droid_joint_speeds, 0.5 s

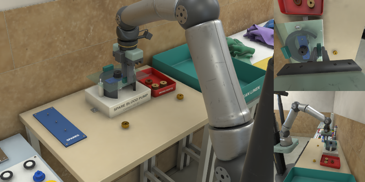R joints 10 27 -2 88 1 65 78, 577 -103 123, 0 0 -100, -100 -1 0, 15. Torso joints 414. Camera -239 576 710, 64 -57 -52, -66 -75 1

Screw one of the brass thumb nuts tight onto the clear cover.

[0.00, -0.04, 0.00, -0.05, 0.00, 0.09, 0.00, 0.79, 0.000]
